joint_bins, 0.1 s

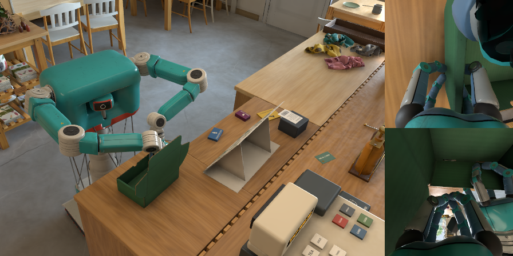R joints 92 25 -79 69 -63 56 86, 513 80 907, -6 58 -81, -83 41 36, 0, tips 0 -6 124, 9 0 125, 0 8 124, -11 0 124. L joints 89 41 -91 113 -114 64 64, 448 69 824, 31 -15 -94, 78 -52 34, 18, tips 0 15 120, 14 0 119, 0 -16 120, -13 0 120. Torso joints 373. Base. Camera 1348 -644 1973, -55 55 -63, 68 73 5

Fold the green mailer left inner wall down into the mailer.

128 128 128 128 128 128 128 0 128 128 128 128 128 128 128 128 128 129 128 129 128 128 128 128 128 128 128 8 128 127 127 126 128 127 129 130 127 130 128 127 128 128 128 128
